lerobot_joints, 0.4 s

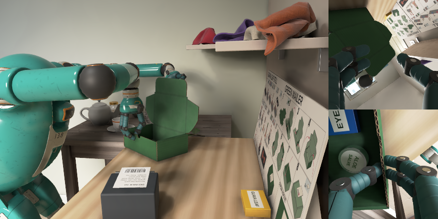R joints 110 48 -73 113 -88 89 52, 426 -39 876, 1 0 -100, -80 -61 -1, 0, tips 0 -6 143, 12 7 145, -12 9 145. L joints 75 82 -45 77 -20 67 -29, 588 252 1015, 18 -95 -27, 81 -1 58, 40, tips 0 29 145, 12 -28 147, -12 -27 147. Torso joints 394. Base. Camera 595 -1070 1192, -5 98 -21, 100 4 -4
{"right_j1.pos": 110.4, "right_j2.pos": 48.0, "right_j3.pos": -73.4, "right_j4.pos": 113.0, "right_j5.pos": -87.6, "right_j6.pos": 88.9, "right_j7.pos": 52.0, "right_grip.pos": 0, "right_thumb_x.pos": 0.0, "right_thumb_y.pos": -6.4, "right_thumb_z.pos": 143.2, "right_index_x.pos": 11.5, "right_index_y.pos": 7.4, "right_index_z.pos": 145.0, "right_middle_x.pos": -11.5, "right_middle_y.pos": 8.7, "right_middle_z.pos": 145.1, "left_j1.pos": 74.5, "left_j2.pos": 81.5, "left_j3.pos": -44.6, "left_j4.pos": 77.1, "left_j5.pos": -19.7, "left_j6.pos": 66.8, "left_j7.pos": -29.1, "left_grip.pos": 31, "left_thumb_x.pos": 0.0, "left_thumb_y.pos": 29.1, "left_thumb_z.pos": 145.3, "left_index_x.pos": 11.5, "left_index_y.pos": -27.8, "left_index_z.pos": 146.5, "left_middle_x.pos": -11.5, "left_middle_y.pos": -27.4, "left_middle_z.pos": 146.8, "t1.pos": 394.0, "forward.pos": 0.0, "left.pos": 0.0, "turn_left.pos": 0.0}

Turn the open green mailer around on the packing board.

{"right_j1.pos": 112.9, "right_j2.pos": 42.4, "right_j3.pos": -74.9, "right_j4.pos": 110.6, "right_j5.pos": -87.2, "right_j6.pos": 88.0, "right_j7.pos": 90.1, "right_grip.pos": 0, "right_thumb_x.pos": 0.0, "right_thumb_y.pos": 10.5, "right_thumb_z.pos": 133.5, "right_index_x.pos": 11.5, "right_index_y.pos": -6.5, "right_index_z.pos": 138.3, "right_middle_x.pos": -11.5, "right_middle_y.pos": -6.3, "right_middle_z.pos": 138.1, "left_j1.pos": 74.6, "left_j2.pos": 81.6, "left_j3.pos": -44.5, "left_j4.pos": 77.2, "left_j5.pos": -19.7, "left_j6.pos": 66.8, "left_j7.pos": -29.0, "left_grip.pos": 32, "left_thumb_x.pos": 0.0, "left_thumb_y.pos": 29.4, "left_thumb_z.pos": 145.3, "left_index_x.pos": 11.5, "left_index_y.pos": -28.1, "left_index_z.pos": 146.6, "left_middle_x.pos": -11.5, "left_middle_y.pos": -27.7, "left_middle_z.pos": 146.9, "t1.pos": 393.5, "forward.pos": 0.1, "left.pos": -0.2, "turn_left.pos": 0.0}
